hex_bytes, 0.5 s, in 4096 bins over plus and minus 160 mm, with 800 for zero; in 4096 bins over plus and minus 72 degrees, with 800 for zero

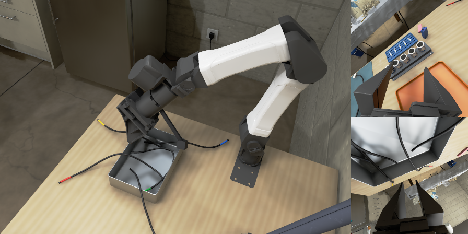R -75 653 528, -66 75 -2, -30 -28 -91, 30. L -182 641 63, -69 55 47, 72 55 42, 75. Camera 1545, 4 73 68, 100 -6 0

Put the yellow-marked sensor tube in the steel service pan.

3D3548AC09878079B39A38007FF800800800800000
